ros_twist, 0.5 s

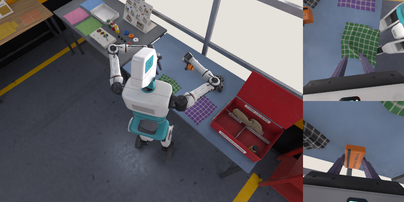R 607 -227 123, 46 -10 -88, 23 97 1, 65. L 437 44 152, -6 -26 -96, -97 23 0, 50. Base. Camera -556 -314 1489, 44 21 -87, 30 -95 -8

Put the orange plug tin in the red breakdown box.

right_twist: {linear: {x: -0.175, y: -0.129, z: 0.058}, angular: {x: 0.00, y: 0.00, z: -0.37}}
right_gripper: {position: 0.058}
left_twist: {linear: {x: 0.000, y: 0.000, z: 0.000}, angular: {x: 0.00, y: 0.00, z: 0.00}}
left_gripper: {position: 0.050}
cmd_vel: {linear: {x: 0.000, y: 0.000}, angular: {z: 0.000}}
